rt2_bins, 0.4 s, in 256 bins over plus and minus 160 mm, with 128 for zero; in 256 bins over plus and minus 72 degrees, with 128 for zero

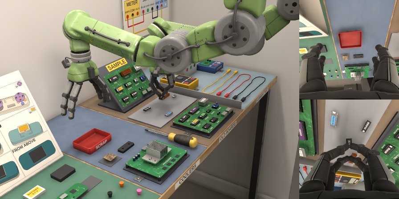R 521 -35 70, 7 -12 -99, 90 44 1, 0, tips 18 -6 146, 18 10 146, -18 5 146, -18 -6 145. L 530 330 150, 0 0 -100, 0 -100 0, 126, tips 18 74 147, 18 -74 147, -18 -74 147, -18 74 147. Base. Camera -306 954 647, 61 -67 -43, -75 -66 -3

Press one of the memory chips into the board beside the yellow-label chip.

0 74 144 131 128 128 207 255 128 128 128 128 128 128 128 128 128 128 128 128 128 128 128 128 128 128 0 128 128 128 128 128 128 128 128 128 128 128 128 128 128 128
